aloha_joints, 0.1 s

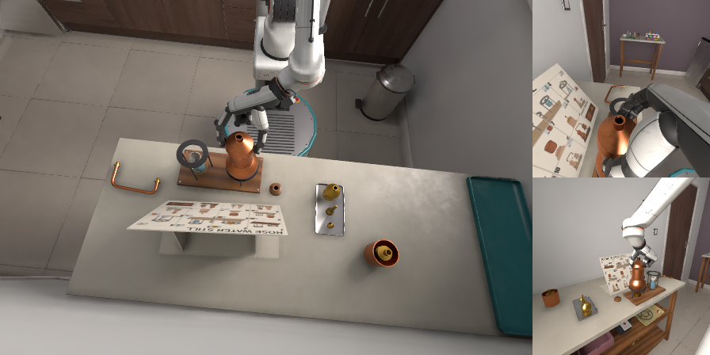R joints -6 5 125 -77 64 141, 582 -125 243, 50 -12 -86, -23 -97 1, 84, tips 21 13 177, 34 119 178, 9 118 178, -14 61 80, -31 60 72. Torso joints 517. Base. Camera 961 -65 940, -36 3 -93, -4 100 5
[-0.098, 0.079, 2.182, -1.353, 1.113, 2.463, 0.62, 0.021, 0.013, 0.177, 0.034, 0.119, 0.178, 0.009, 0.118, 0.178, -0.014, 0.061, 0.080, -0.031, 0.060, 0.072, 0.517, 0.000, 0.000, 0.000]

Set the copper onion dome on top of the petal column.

[-0.096, 0.077, 2.182, -1.351, 1.113, 2.461, 0.66, 0.021, 0.011, 0.177, 0.034, 0.122, 0.178, 0.009, 0.120, 0.178, -0.015, 0.061, 0.080, -0.031, 0.060, 0.072, 0.517, 0.000, 0.000, 0.000]
